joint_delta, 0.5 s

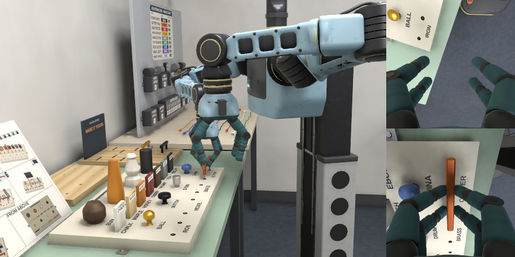R joints 70 38 -96 137 -114 89 119, 261 -77 874, 0 0 -100, -95 32 0, 5, tips 19 -11 129, 19 11 129, -19 10 131, -19 -11 130. L joints 49 109 -44 137 -77 85 -147, 303 362 1013, 0 0 -100, -100 0 0, 60, tips 18 38 131, 19 -38 131, -19 -38 131, -19 38 131. Torso joints 704. Base. Camera 464 1192 1238, -12 -97 -19, -99 13 -4

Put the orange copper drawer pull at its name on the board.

R486499485488476487496495t500522488i500468479m500464474r500533477 Lt500500500i500499500m500500500r500500500
